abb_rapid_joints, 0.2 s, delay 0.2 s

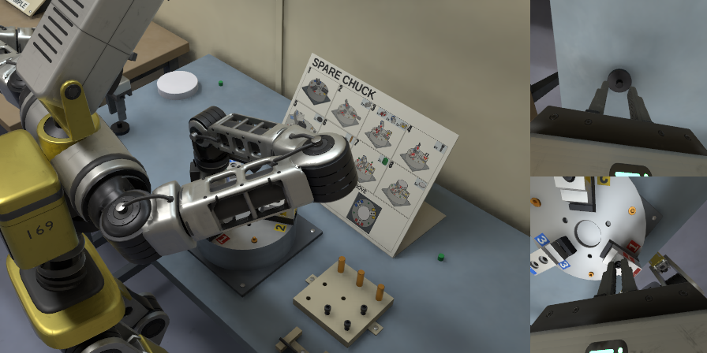R joints 109 29 -107 135 -83 73 -45, 266 -74 141, 0 0 -100, -54 -84 0, 10. L joints 100 104 -115 119 -100 78 -154, 272 455 57, 0 0 -100, 16 -99 0, 34. Torso joints 414. Base. Camera -145 -853 1032, 41 61 -68, 82 -57 -1
T_ROB_R: MoveAbsJ [109.0,28.9,-106.7,135.0,-83.1,73.2,-44.6], vmax, fine, tool0;
T_ROB_R: g_MoveTo 10.4;
T_ROB_L: MoveAbsJ [100.0,104.0,-115.1,119.0,-99.9,78.1,-154.0], vmax, fine, tool0;
T_ROB_L: g_MoveTo 33.9;
Set_torso [414.2];
Set_base [0.0,0.0,0.0];

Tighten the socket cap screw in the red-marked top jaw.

T_ROB_R: MoveAbsJ [111.2,28.3,-108.7,135.1,-82.6,71.4,8.4], vmax, fine, tool0;
T_ROB_R: g_MoveTo 0.4;
T_ROB_L: MoveAbsJ [100.0,104.0,-115.1,119.1,-99.9,78.1,-153.9], vmax, fine, tool0;
Set_base [-0.2,0.0,0.0];
